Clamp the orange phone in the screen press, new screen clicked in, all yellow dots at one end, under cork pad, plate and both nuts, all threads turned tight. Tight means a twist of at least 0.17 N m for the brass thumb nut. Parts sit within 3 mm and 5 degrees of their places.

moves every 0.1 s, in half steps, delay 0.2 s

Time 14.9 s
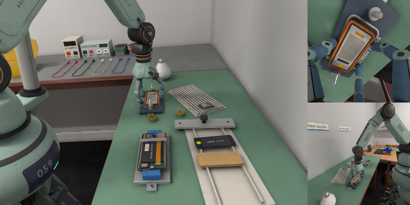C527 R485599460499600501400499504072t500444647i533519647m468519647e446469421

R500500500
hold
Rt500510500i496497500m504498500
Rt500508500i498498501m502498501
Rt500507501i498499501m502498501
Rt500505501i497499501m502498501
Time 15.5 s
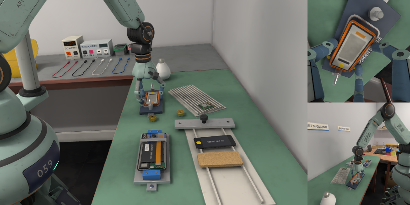C527 R485599460499600501400499504065t500449647i531518647m470518647e446468421

Rt500505501m502498501
hold
Ri498498501
Ri498497501m502497501
hold
hold
Ri499498500m501497500
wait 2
R500502497
R502502496500502500500
R502502493
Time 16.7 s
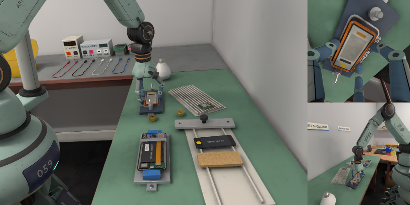C527 R485599460499600501400499504062t500450648i529517650m471517650e446468421

R502502493500502500500
hold
hold
hold
Rt500490500i504503500m496503500
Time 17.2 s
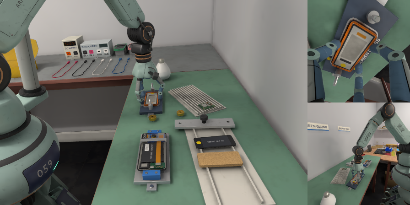C527 R485599459499600501400499505062t500451648i528518649m470518650e446468421

hold
Rt500490499i505503500m495503500
Ri506503500m495503500
Rt500501500i507503501m495502501
hold
hold
